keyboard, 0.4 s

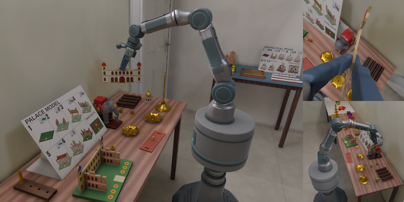R -172 437 1380, -38 92 -5, -10 1 100, 5. Base. Camera 778, 1 43 90, 100 -3 0

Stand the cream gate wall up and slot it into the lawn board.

> a1 r1 s97 k1 q12 x5
